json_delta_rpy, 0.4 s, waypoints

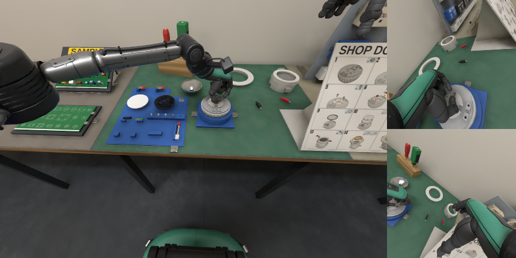R 542 -274 1101, 1 0 -100, 100 0 1, 96, tips 15 -12 123, 21 106 124, 4 106 125, -13 107 122, -28 104 102. L 592 -77 850, -12 -12 -99, -71 71 -1, 6, tips 18 -32 106, 18 -63 108, 7 -43 74, -10 -40 66, -21 -39 59. Base. Head 3 37. Camera 192 4 1183, 62 4 -78, 4 -100 -1

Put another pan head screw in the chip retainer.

{"right": {"position": {"x": -0.4, "y": 0.4, "z": 0.9}, "rotation": {"roll": -0.2, "pitch": -0.1, "yaw": 0.1}, "thumb": {"thumb_x": -0.1, "thumb_y": 0.1, "thumb_z": 0.0}, "index": {"index_x": 0.0, "index_y": -0.1, "index_z": 0.0}, "middle": {"middle_x": 0.0, "middle_y": -0.1, "middle_z": 0.0}, "ring": {"ring_x": 0.0, "ring_y": -0.1, "ring_z": 0.0}, "little": {"little_x": 0.0, "little_y": -0.1, "little_z": 0.1}}, "left": {"position": {"x": -11.4, "y": 67.5, "z": 32.7}, "rotation": {"roll": 0.0, "pitch": -0.1, "yaw": 0.0}, "thumb": {"thumb_x": 0.0, "thumb_y": 0.8, "thumb_z": 0.0}, "index": {"index_x": 0.0, "index_y": -0.8, "index_z": 0.0}, "middle": {"middle_x": 0.0, "middle_y": -0.1, "middle_z": -0.4}, "ring": {"ring_x": 0.0, "ring_y": 0.0, "ring_z": 0.1}, "little": {"little_x": 0.1, "little_y": -0.7, "little_z": -0.8}}, "base": {"forward": 0.0, "left": 0.6, "turn_left": 0.0}, "head": {"pan": 0.0, "tilt": -0.1}}
